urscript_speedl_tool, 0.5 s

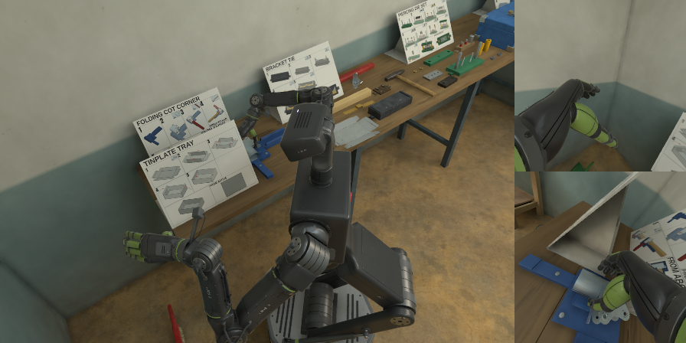R -147 1110 1278, 9 97 -22, -84 -5 -54, 63, tips 15 8 124, 21 86 126, 4 86 125, -12 86 121, -28 88 109. L -386 824 605, -51 55 66, 85 43 30, 96, tips 15 12 123, 21 -106 124, 4 -106 125, -13 -107 122, -28 -104 102. Base. Camera 1172, -7 70 71, 100 9 0

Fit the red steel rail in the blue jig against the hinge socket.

speedl(in_tool([0.025, -0.009, -0.097, 0.00, 0.00, 0.00]), a=5) # right
rq_move(74) # right
set_thumb([0.000, 0.000, 0.000]) # right
set_index([0.000, 0.000, 0.000]) # right
set_middle([0.000, 0.000, 0.000]) # right
set_ring([0.000, 0.000, 0.000]) # right
set_little([0.000, 0.000, 0.000]) # right
speedl(in_tool([0.000, 0.000, 0.000, 0.00, 0.00, 0.00]), a=5) # left
rq_move(0) # left
set_thumb([0.000, 0.000, 0.000]) # left
set_index([0.000, 0.000, 0.000]) # left
set_middle([0.000, 0.000, 0.000]) # left
set_ring([0.000, 0.000, 0.000]) # left
set_little([0.000, 0.000, 0.000]) # left
set_base([0.000, 0.000, 0.000])
